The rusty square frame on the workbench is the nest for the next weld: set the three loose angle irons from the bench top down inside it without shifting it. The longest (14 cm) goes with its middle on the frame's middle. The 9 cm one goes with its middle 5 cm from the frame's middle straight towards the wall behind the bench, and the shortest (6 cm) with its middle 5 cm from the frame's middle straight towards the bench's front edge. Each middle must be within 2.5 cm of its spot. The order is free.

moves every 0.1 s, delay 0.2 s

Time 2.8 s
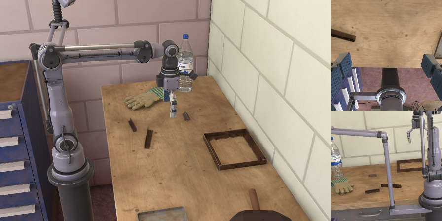C531 R505686559500600501520501402106

hold
R497504505
R492509513
R486516523500499499500
R481523531500499498500
R478527536501498497500
R477528538501497497500
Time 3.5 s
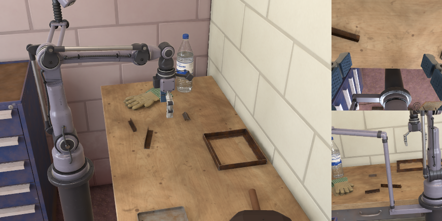C531 R501691566501600501521500402106

R477529539501497497500
R477529539501497497500
R477528539502497496500
R477528539502497496500
R476528539502497497500
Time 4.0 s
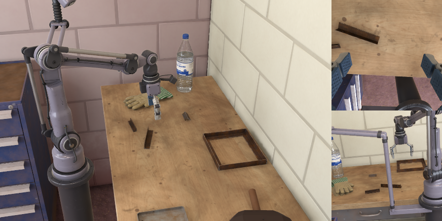C531 R488708589509600502526500403106

R477528539502497497500
R477528539501497497500
R477528539501497497500
R477528539502497497500
R477528539502497497500
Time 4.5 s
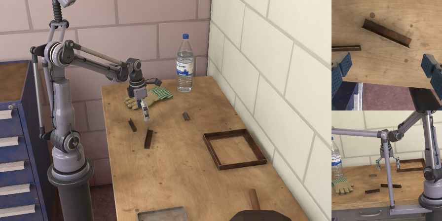C531 R475724611515599504531499405106

R478527538502498497500
R478526537501498498500
R482521530
R487515521501499500500
R493508511
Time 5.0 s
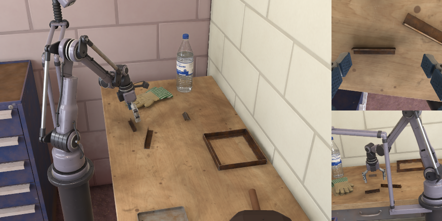C531 R464738631520598507535499406106

R498503504
hold
R500500500
hold
R500505500
R501515500
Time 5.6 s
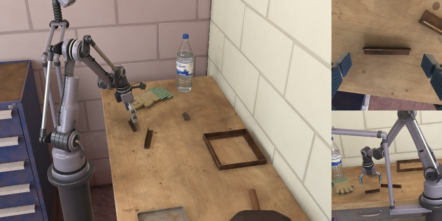C531 R462741634520598508535500406106

R501521500
R501520500
R500516500
R500512500
R500509500
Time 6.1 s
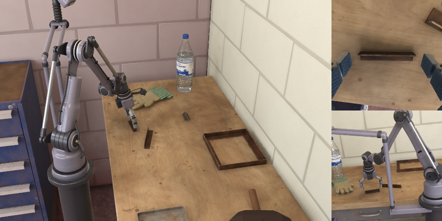C531 R462750634520598508535500406106

R500506500
R500504500
R500503500
hold
hold
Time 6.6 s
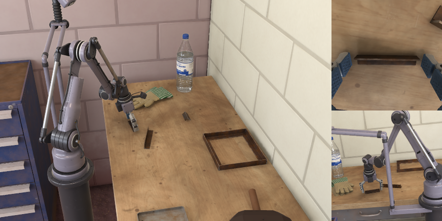C531 R462753634519598508535500406106

R500500500500500500460
R500500500500500500460
R500500500500500500460
R500501500499500500490
R500500500499500500490
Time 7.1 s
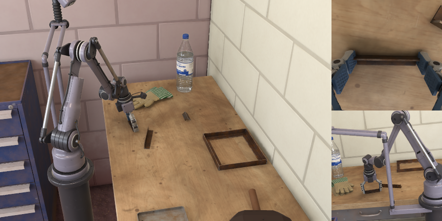C531 R462753634519598508535501406094

R500496500500500500490
R500489500
R501480500
R503475499
R505477498
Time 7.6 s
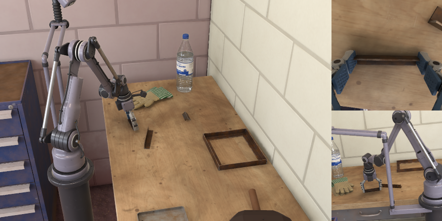C531 R462748634519598507535500406094

R505482498
R503491499
hold
hold
R502500500
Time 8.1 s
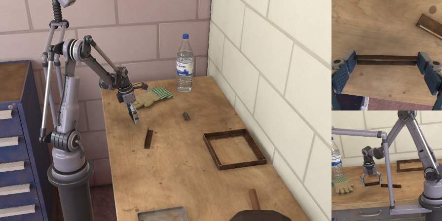C531 R464741633519598508535500406094

R510499497
R521499493
R534499488
R544499485500501500500
R549499483500502499500
R550499483499502499500
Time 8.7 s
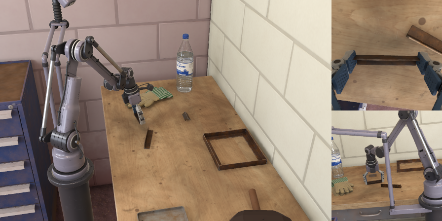C531 R475740629519598508535501406094

R550498483499502499500
R550498483500503500500
R550499483500503500500
R551499483500502499500
R551498483500502499500
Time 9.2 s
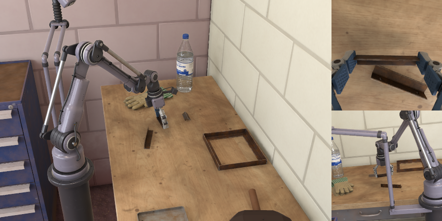C531 R502740619519598507531500405094

R551498483500503499500
R551499483500503499500
R551499483500502499500
R551499482500502499500
R551498482500503499500
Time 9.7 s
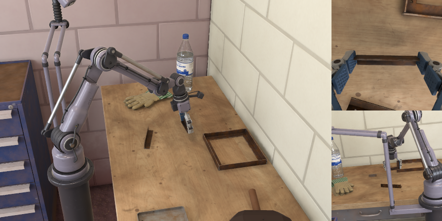C531 R530739609520598506527500404094

R551498483
R550499484500502500500
R551499483500503500500
R551499483500503499500
R551500483
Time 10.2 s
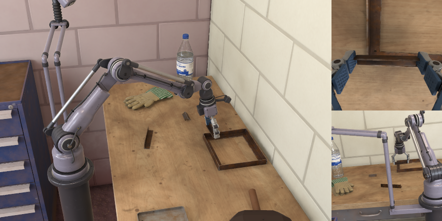C531 R558738599520598505523500403094

R550503484500502499500
R544512485
R536520488
R522524493
R509523498
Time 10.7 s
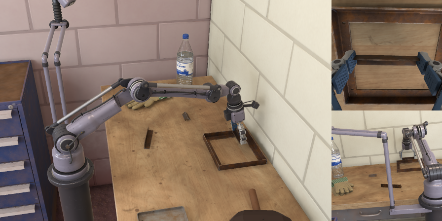C531 R583742590521598504519500402094

R502518500
R500513500
R499508501
R500506501
R500504500
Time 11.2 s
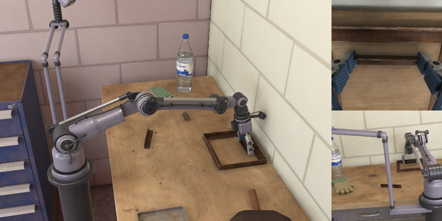C531 R587752589522598504519500402094

R500502500
R500501500
R500501500
hold
hold
R500501500500500500512
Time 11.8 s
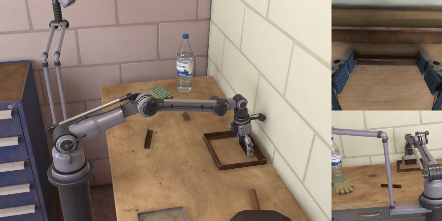C531 R587753589521598505519500402094

hold
hold
hold
hold
hold
R500495500
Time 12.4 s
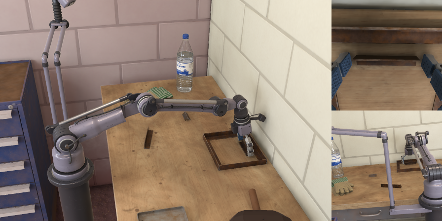C531 R587753589521598505519500402106

R499488500
R498478502
R494470507
R482471518499500501500
R471477529499500503493
R464487536499499504500
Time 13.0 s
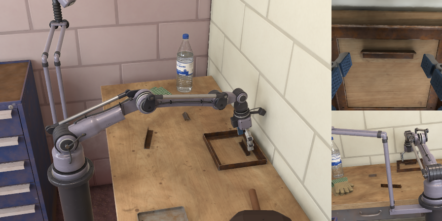C531 R585743591521598504519500402106

R462495538499499504490
R461499540499499504500
R461500539499499505496
R462500539499499505500
R462501539499500505490
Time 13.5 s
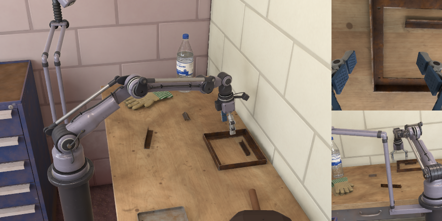C531 R568738609515599503521500402095

R462501539499500505500
R461500539499499504500
R462500539499499504500
R462500539499499505500
R464500537500499504500
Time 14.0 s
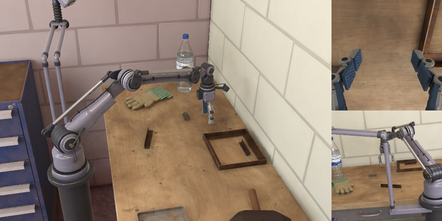C531 R545738633506600501522499402080

R466501535500499503500
R474501527
R483500518500500501500
R492500509
hold
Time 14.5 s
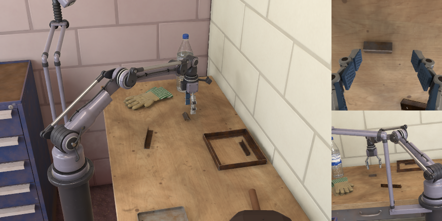C531 R528738651501600500523500403080

hold
hold
hold
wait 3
R499509500500501500500
R498519500500502500500
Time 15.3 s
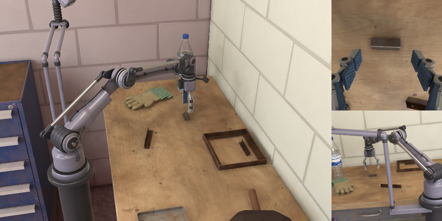C531 R527738652500600500523500403080

R498522501500502500500
R499519500
R499515500500501500500
R499511500
R499507500
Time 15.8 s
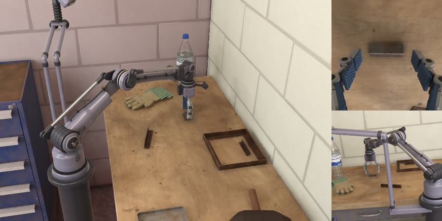C531 R526748652500600500520500402080

R499505500
R500503500
R500502500
hold
R500501500500500501460
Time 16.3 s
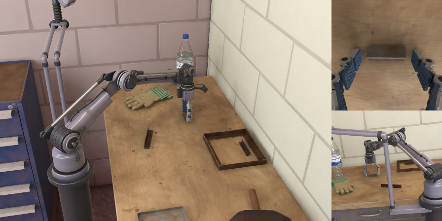C531 R526751652500600500520500402080

R500500500500500500460
R500500500500500500460
R500500500500500500460
R500499500500500500490
R500496500500500500490
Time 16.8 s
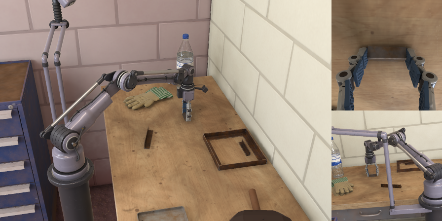C531 R526751652500600500520500402060

R500490500500500500490
R500481499
R501474498
R502476496
R503482495
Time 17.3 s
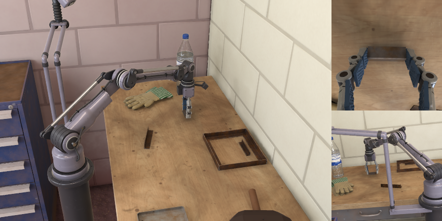C531 R526743652500600500520500402059

R502490497
R501496499
hold
hold
hold
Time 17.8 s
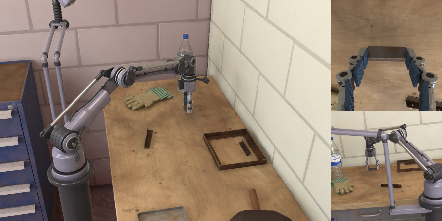C531 R527738651500600500520500402059

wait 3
R504500490
R511500479
R518499466
R522498458
R525497453
R525497452
R525498451
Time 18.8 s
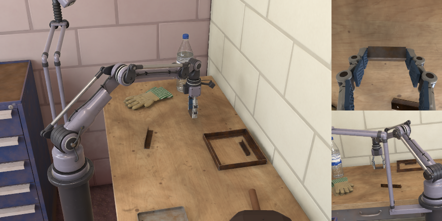C531 R533738637500600500520500402059

R526498451
R526498451499501500500
R526498452
R526499452
R525501452500500500500
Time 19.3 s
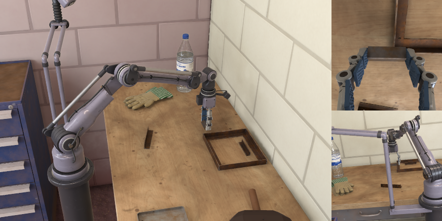C531 R548737608500600500519500402059

R523509456
R520518464
R512523478
R505524491
R501519498
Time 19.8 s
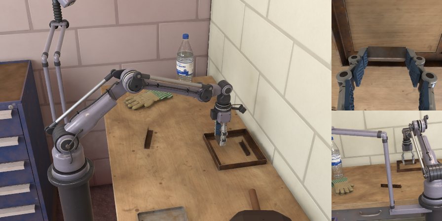C531 R560742585500600500519500402059

R500513500
R500509500
R500506500
R500504500
R500503500
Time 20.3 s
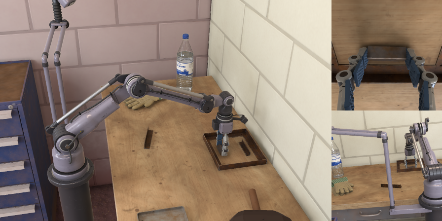C531 R561750584500600500519500402059

hold
hold
R500500500
hold
hold
hold
R500500500500500500513
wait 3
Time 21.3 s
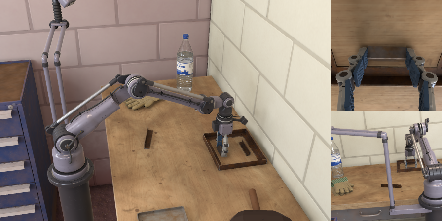C531 R561751584500600500519500402063

hold
hold
R500495500
R499488500
R496478501500499500500
R491470502500497500500
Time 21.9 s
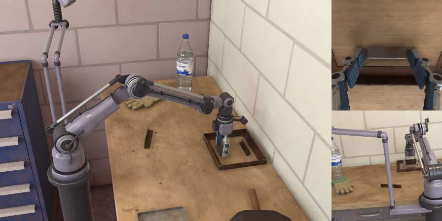C531 R561749584500600500519500402073

R477472504500491500500
R465479506500485500491
R460488507500482500500
R461495506500481501491
R461499506500481501500
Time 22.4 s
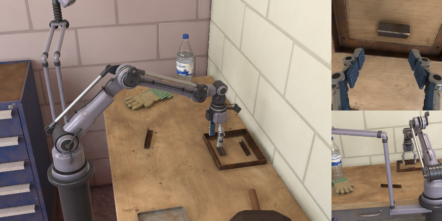C531 R550736586501600500535500406063

R462500506500481501495
R462500506500481500500
R462500506500481500495
R462500506500481501500
R463500506500481501496
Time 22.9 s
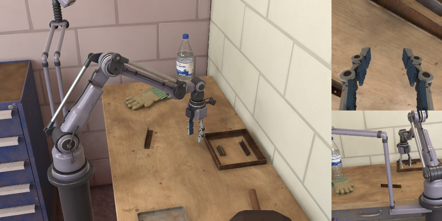C531 R529736590501600500566500425050

R462500506500481501500
R462500506500481501494
R463501506500482500500
R462501506500482500493
R462500506500481501500
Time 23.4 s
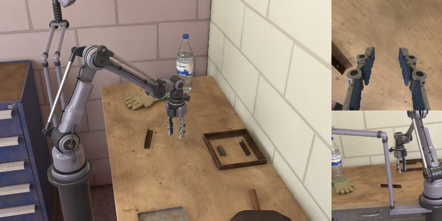C531 R508736593500600500588500452037

R462500506500481501500
R460500507500482500500
R459500507500485500500
R467500505500491501500
R477500503500496501500
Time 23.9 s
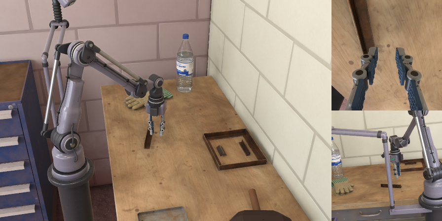C531 R487736597501600500599499485030

R488500502
R496500501
hold
hold
R501510506
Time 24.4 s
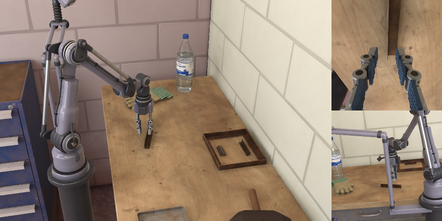C531 R478736599500600500600500491030

R502519512
R503522514
R502520513
R501516510
R500512507
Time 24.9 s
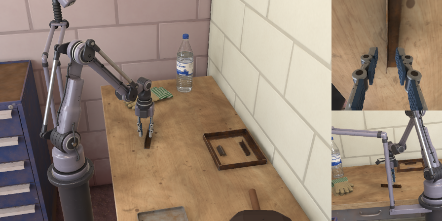C531 R479745604500600500600500491030

R500507505
R501505504
R501503502
R500502501
hold
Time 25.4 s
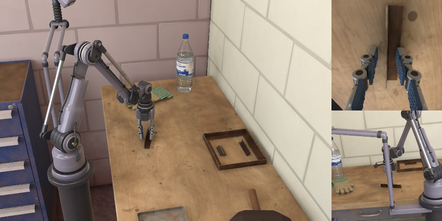C531 R480749607500600500600500491030

hold
R500500500500499500470
hold
R500500500500500500500
hold
R500499500
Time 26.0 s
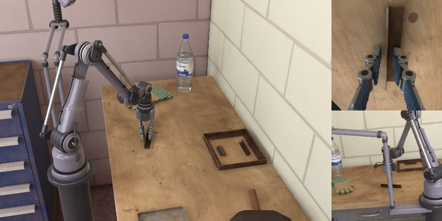C531 R479749607500600500600500492002

R500495500
R500490500
R501481500
R502474499
R504476499
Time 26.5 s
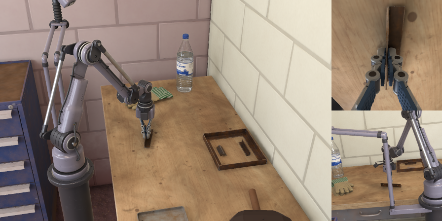C531 R480746607500600500600500491002

R506482499
R505490499
hold
hold
hold
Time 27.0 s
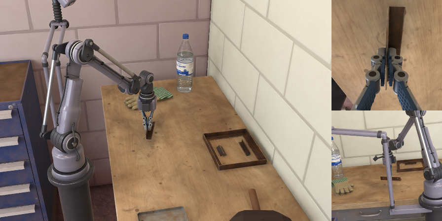C531 R482737606500600500600500491002

R510499499
R521499496
R534499493500498500500
R544498491500496500500
R549498490500496500500
R551498489500495499500
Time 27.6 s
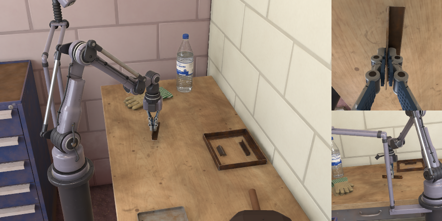C531 R492736604500600500600500493002

R551498489500495499500
R551498489500495500500
R551498489500495500500
R551498490500495499500
R551498490500494499500
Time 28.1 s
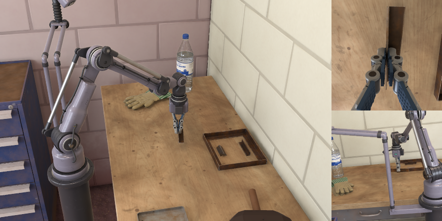C531 R520735597499600500600501503002

R551498489500494499500
R552498489500495499500
R551498490500495500500
R551501489500495500500
R550505490500495499500
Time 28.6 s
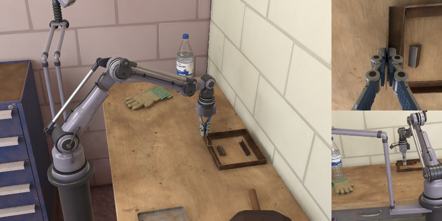C531 R548734591500600500599500513002

R543513491
R533521493500498499500
R518524497
R507521499
R501516500
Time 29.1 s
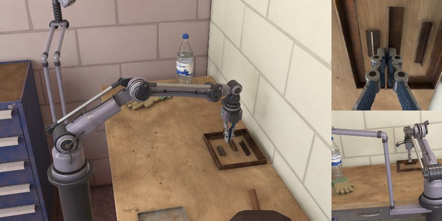C531 R570741586500600500598500519002

R500511500
R499508501
R499505501
R500503500
R500502500
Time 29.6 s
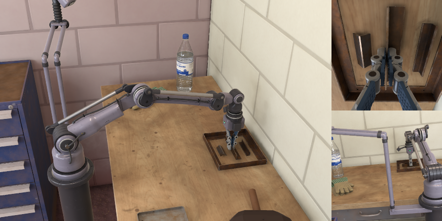C531 R570749586500600500598500519002

R500501500
hold
hold
R500501500500500500510
R500501500500500500509
hold
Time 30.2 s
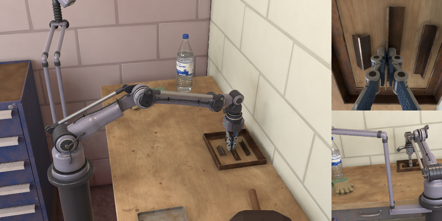C531 R571749586500600500598500519002

hold
R500497500
R500492500
R500485500
R500477500
